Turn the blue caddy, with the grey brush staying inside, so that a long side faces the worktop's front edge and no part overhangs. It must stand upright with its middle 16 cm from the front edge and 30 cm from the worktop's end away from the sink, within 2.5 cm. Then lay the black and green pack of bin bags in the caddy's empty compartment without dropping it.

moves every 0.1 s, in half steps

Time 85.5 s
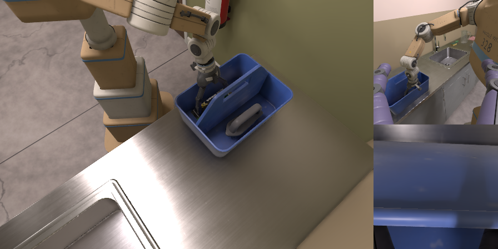C563 R521683365520594474578500562122t500429646i500567647e480578356 L479566473487507401401506513126t500575646i500426647e446591566

R496500497
hold
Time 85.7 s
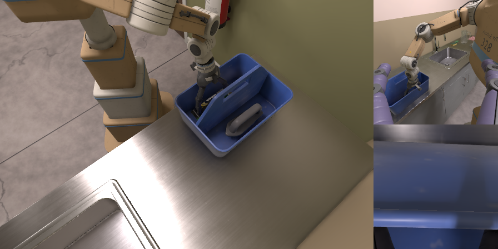C563 R521683365520594474578500562122t500429646i500568647e479578356 L479565473487507401401506513126t500575646i500426647e446591566

R496500497
Rt500522504i500467503
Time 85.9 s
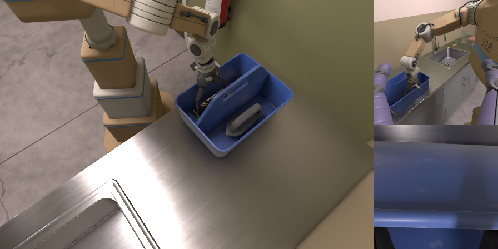C563 R521683365520594474578500562122t500429646i500568647e479578356 L479566473487507401401506513126t500575646i500426647e446591566

Rt500507502i500489502
Rt500499500i500501500
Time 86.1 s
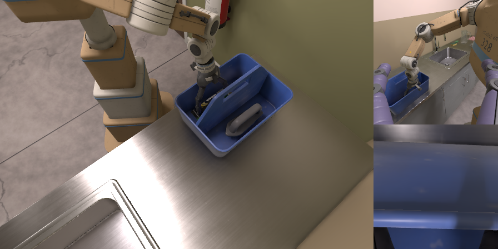C563 R521683365520594474578500562124t500428646i500569646e479578356 L479566473487507401401506513126t500575646i500426647e446591566

R496498497t500497500i500503500
R496496497t500496500i500504501
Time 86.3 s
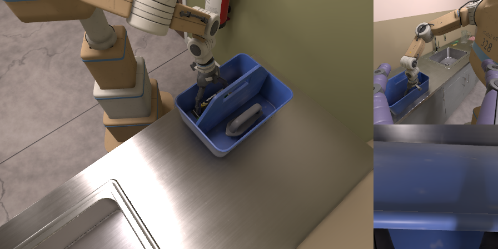C563 R521683365520594474578500562126t500426646i500571646e479578356 L479566473487507401401506513126t500575646i500426647e446591566

R496494497t500488494i500514494
R496492497t500490494i500512494
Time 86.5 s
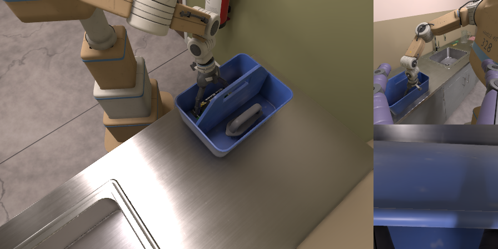C563 R521683365520594474578500562126t500419643i500578644e479578356 L479566473487507401401506513126t500575646i500426647e446591566

R497484499t500494496
R497474499i500503498
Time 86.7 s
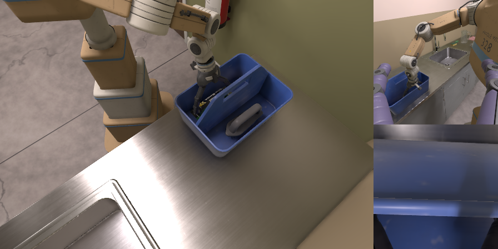C563 R521681365520594474578500562126t500415640i500583641e480577356 L479565473487507401401506513126t500575646i500426647e446591566

R495454503
R492434506
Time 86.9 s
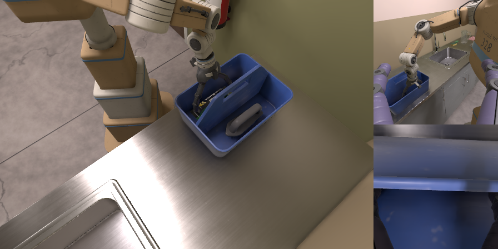C563 R520676366520594474578500562126t500415640i500583641e480574354 L479566473487507401401506513126t500575646i500426647e446591566

R486414513
R481400520e506434489
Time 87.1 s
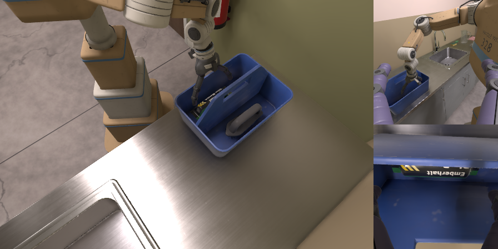C563 R519667367521594474578500562126t500416640i500583641e480568351 L479566473487507401401506513126t500575646i500426647e446591566

R480394523e506428493
R478390524e501422502
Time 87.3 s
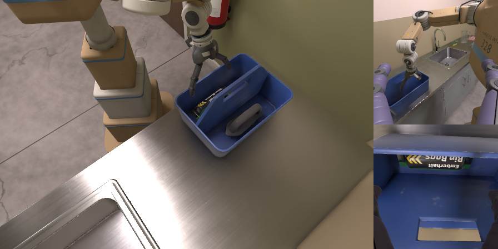C563 R517655370521594475578499562126t500416640i500583641e480561350 L479566473487507401401506514126t500575646i500426647e446591566

R477392526e500418509
R475396527e496408520
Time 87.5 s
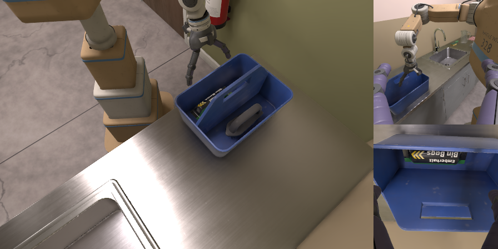C563 R515644373521594475578499562126t500416640i500583641e480552350 L479565473487507401401506514126t500575646i500426647e446591566

R478410524e492416521
R482426517e490430520
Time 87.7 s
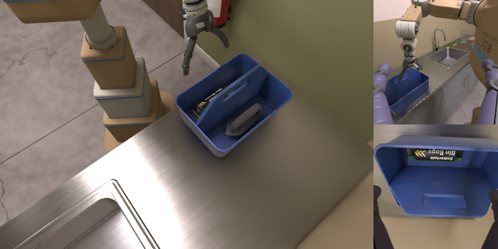C563 R513635375521594474578500562126t500416640i500583641e479543352 L479565473487507401401506514126t500575646i500426647e446591566

R486448513e491448518
R490468507e493466514
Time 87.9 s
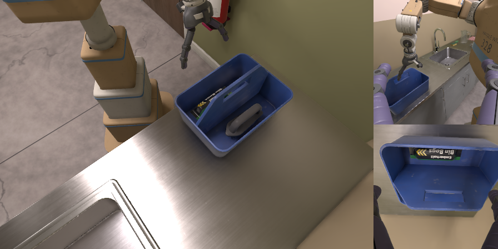C563 R512631376521594474578500562126t500416640i500583641e478537354 L479566473487507401401506514126t500575646i500426647e446591566

R495484503e497484508
Re500494504
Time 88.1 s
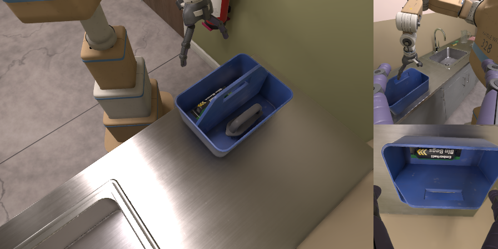C563 R512629377520594474579500562126t500416640i500583641e478535355 L479565473487507401401506513126t500575646i500426647e446591566

hold
hold
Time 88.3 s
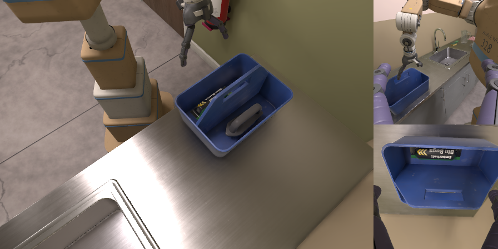C563 R512630377520594474579500562126t500416640i500583641e478534355 L479566473487507401401506513126t500575646i500426647e446591566

hold
hold
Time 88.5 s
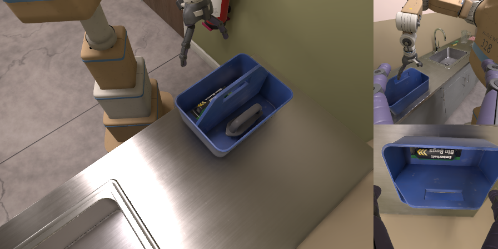C563 R512630377520594474579500562126t500416640i500583641e478534355 L479566473487507401401506513126t500575646i500426647e446591566

R496498497
R496498495
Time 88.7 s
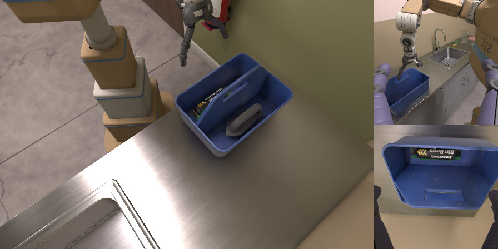C563 R512630377520594474579500562126t500416640i500583641e478534355 L479566473487507401401506513126t500575646i500426647e446591566

hold
hold
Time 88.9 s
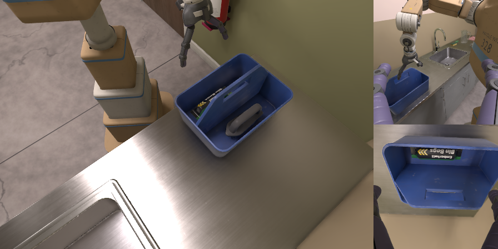C563 R512630376520594474579501562126t500416640i500583641e478534355 L479566473487507401401506513126t500575646i500426647e446591566

hold
hold
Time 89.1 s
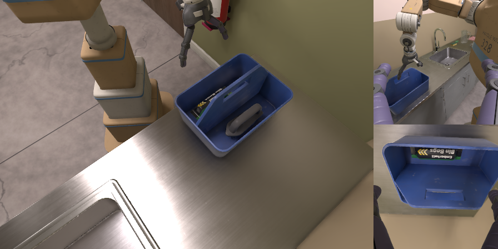C563 R512630376520594474579501562126t500416640i500583641e478534355 L479566473487507401401506513126t500575646i500426647e446591566

hold
hold
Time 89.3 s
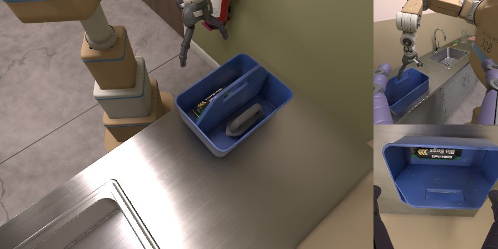C563 R512630376520594474579501562126t500416640i500583641e478534355 L479566473487507401401506513126t500575646i500426647e446591566

hold
hold
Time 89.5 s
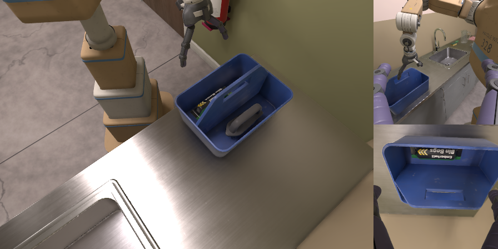C563 R512630376520594474579501562126t500416640i500583641e478534355 L479566473487507401401506513126t500575646i500426647e446591566

hold
hold
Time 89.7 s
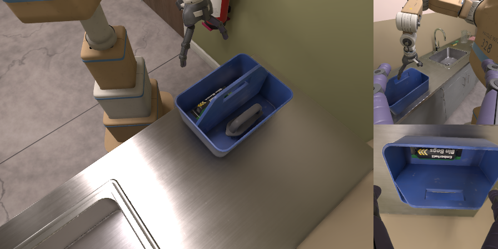C563 R512630376520594474579501562126t500416640i500583641e478534355 L479566473487507401401506513126t500575646i500426647e446591566

hold
hold
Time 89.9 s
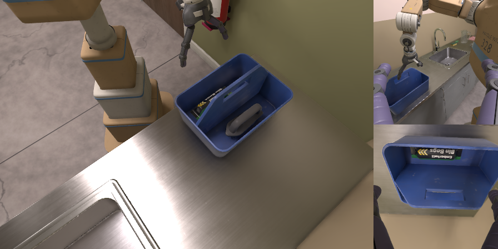C563 R512630376520594474579501562126t500416640i500583641e478534355 L479566473487507401401506513126t500575646i500426647e446591566

hold
hold
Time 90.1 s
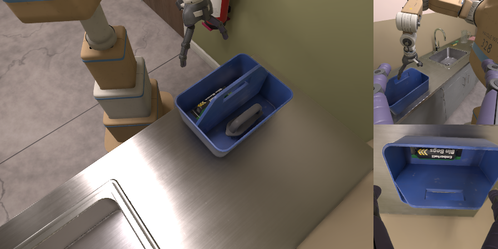C563 R512630376520594474579501562126t500416640i500583641e478534355 L479566473487507401401506513126t500575646i500426647e446591566

done
